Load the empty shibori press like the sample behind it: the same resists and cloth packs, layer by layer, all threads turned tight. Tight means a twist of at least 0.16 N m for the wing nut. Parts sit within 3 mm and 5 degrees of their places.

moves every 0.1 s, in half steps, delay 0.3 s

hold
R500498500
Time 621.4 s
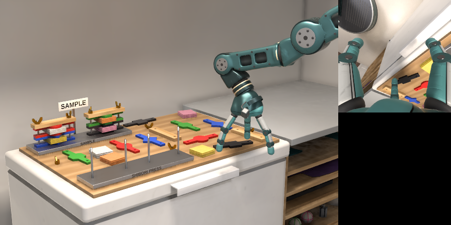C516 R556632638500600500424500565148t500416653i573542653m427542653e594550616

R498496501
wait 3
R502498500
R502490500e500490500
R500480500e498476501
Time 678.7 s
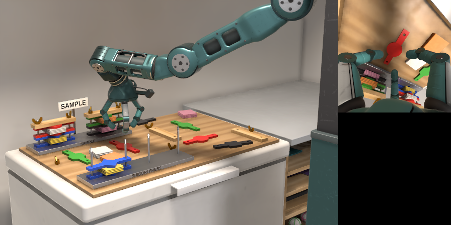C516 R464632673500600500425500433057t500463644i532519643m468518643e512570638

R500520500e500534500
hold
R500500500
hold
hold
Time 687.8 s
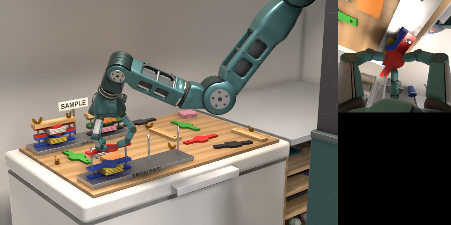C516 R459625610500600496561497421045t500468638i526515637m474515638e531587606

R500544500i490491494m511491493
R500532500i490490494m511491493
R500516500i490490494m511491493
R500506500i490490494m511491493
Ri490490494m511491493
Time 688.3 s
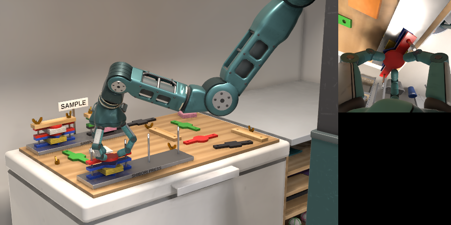C516 R459633610501600496561496421045t500468638i526515637m474515638e533588606

Rt500513493i490490494m511491493
Ri490490494m511491493
R498500500500500500500i490490494m510491493
Ri490490494m510491493
Ri490490494m510491493
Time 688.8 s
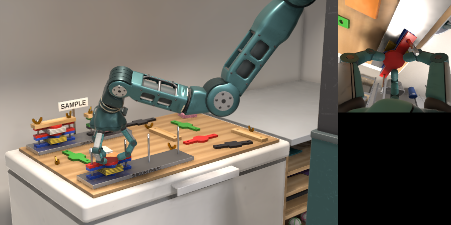C516 R459634610500600496561497421045t500468637i526515637m474515638e534589606

Ri490490494m510491493
R500500500i490490494m510491493
Ri490490494m510491493
Ri490490494m510491493
Ri490490494m510491493
Rt500510495i492492495m508493495
R500502500t500503499i497497499m503498499
R500504500500500498500t500499501i501500500m499500500
Ri501501500m499501500
Rt500498503i502501500m498501500
Rt500496505i503502501m497502500
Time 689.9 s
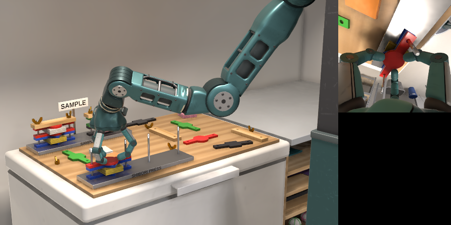C516 R459634610500600496561497421045t500467637i526515637m474515638e534589606

Rt500493508i507504507m493504506
Rt500491512i507504513m491505513
Rt500485511i513507514m487508514
Rt500482508i510506509
Rt500484504m495503503
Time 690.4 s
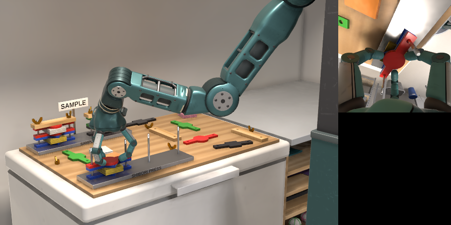C516 R459634610500600497561497421058t500465644i533519644m467519644e533588606

Rt500498500
R500498500t500504500
Rt500504500
Rt500501500
hold
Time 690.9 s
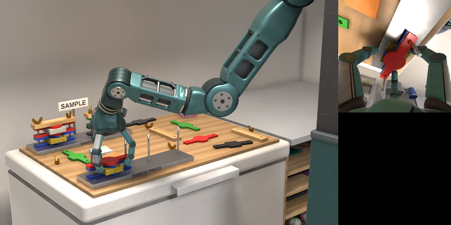C516 R458635610501600497561497421083t500449652i542524653m458525653e533589606

hold
R500498500
R500494500
R500492500
R500490500
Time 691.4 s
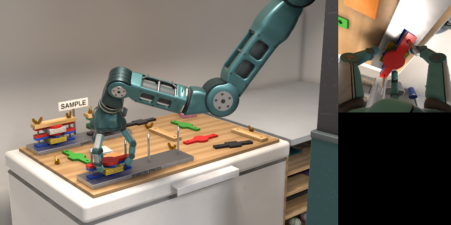C516 R459635610501600497561497421082t500451652i543525653m457525652e534589606

R500480500
R500466502
R499436506
R496412516
R490420541500502500500
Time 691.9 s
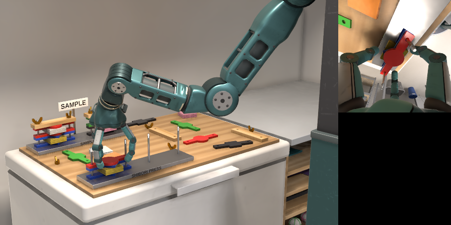C516 R459630610500600497561497421082t500451652i543525653m457525652e533588606

R483448570500504498500
R476476601502508499500
R469494620502508500500
R467512630504508501500
R469530628504508501500
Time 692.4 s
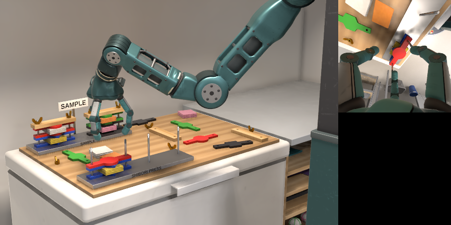C516 R455614624501600497558497419082t500451652i543525653m457525652e525583612

R474556609504508501500
R480578586
R488586553
R494578525501502502500
R498554508
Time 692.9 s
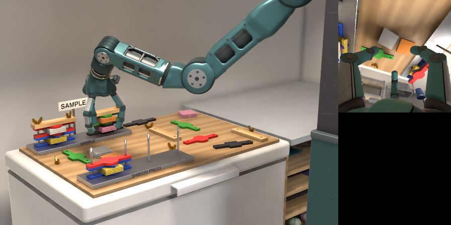C516 R448625654501600499553499415082t500451652i543525653m457525652e520577625

R500530502
hold
R500504498
hold
hold
